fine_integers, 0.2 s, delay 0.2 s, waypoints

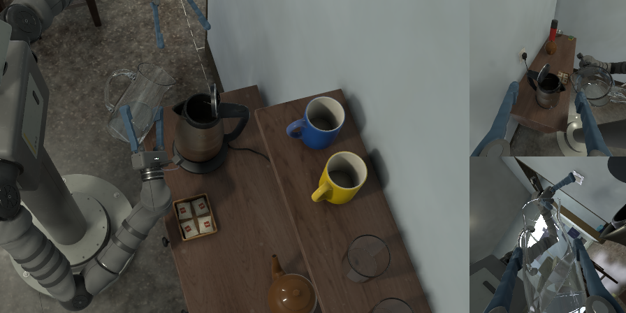R 379 59 302, -18 95 27, 66 32 -68, 110. L 492 245 398, 37 -73 -57, -89 -45 0, 124. Camera 550 -735 1903, 5 38 -92, 100 -1 5
37868,5876,30158,-11573,-6137,-5176,11024,49167,24489,39838,20633,-12779,10742,12400

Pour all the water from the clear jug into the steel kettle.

37487,7998,31086,-11015,-6050,-3936,10084,49077,24519,39903,20631,-12748,10768,12400
